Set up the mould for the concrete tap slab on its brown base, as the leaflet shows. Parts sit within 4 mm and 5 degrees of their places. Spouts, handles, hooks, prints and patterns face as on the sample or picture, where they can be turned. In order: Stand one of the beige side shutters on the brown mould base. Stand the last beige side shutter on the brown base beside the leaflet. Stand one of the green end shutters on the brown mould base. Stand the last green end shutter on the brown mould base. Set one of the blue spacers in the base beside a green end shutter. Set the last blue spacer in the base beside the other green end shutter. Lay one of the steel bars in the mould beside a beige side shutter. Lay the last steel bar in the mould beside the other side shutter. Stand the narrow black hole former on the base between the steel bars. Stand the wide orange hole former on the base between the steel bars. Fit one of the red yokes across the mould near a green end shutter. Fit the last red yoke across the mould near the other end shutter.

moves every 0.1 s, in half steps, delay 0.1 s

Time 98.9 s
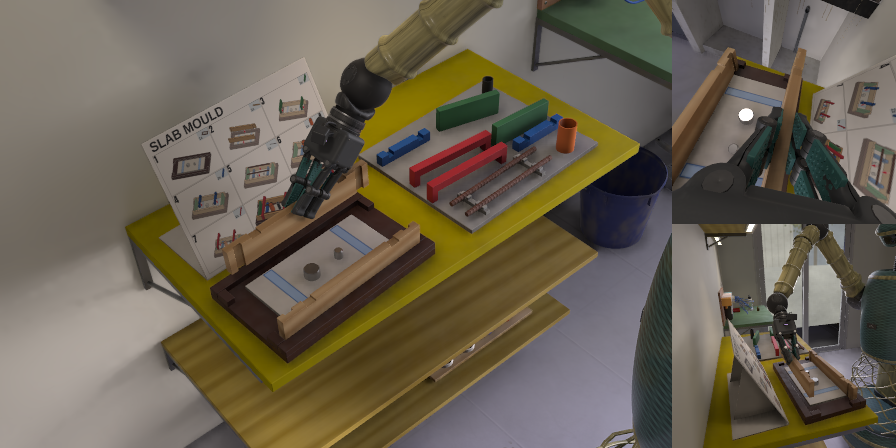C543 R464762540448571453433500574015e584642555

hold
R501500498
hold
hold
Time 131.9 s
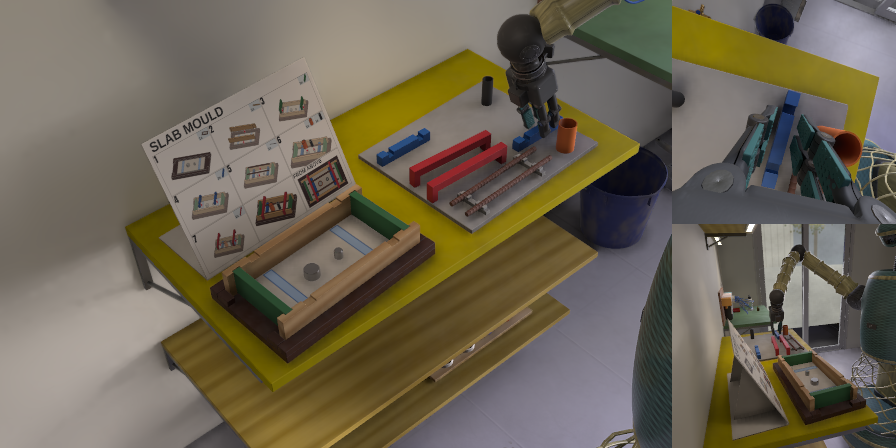C543 R581777614529593521562499422030e669662608

R500508500
R498504499
hold
hold
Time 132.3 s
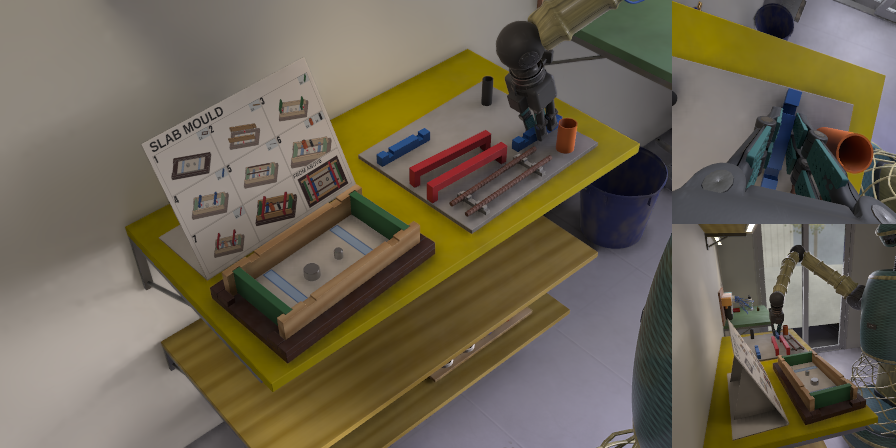C543 R582779614529593522562499422017e667662608

R500488497
R497470497
R488446490499494502500
R477430480500488500500e509478484
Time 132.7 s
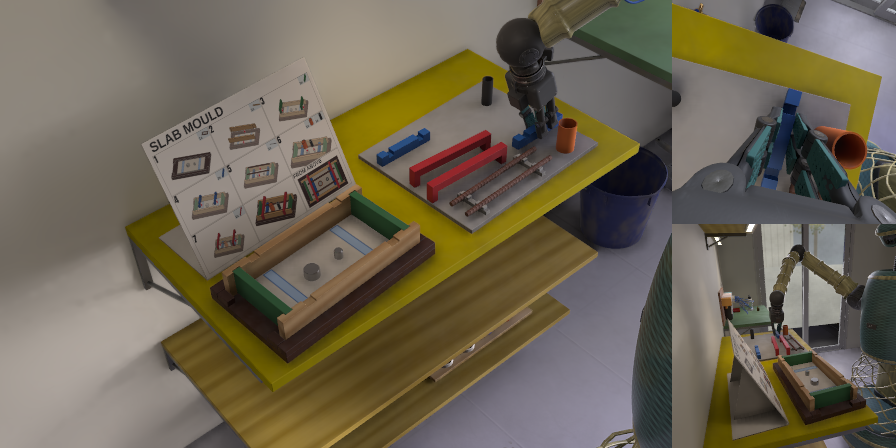C543 R581775613529593522563499422017e669660606

R458430466500480500500
R442438454500472500500
R431454448500466500500
R428466443499464502500
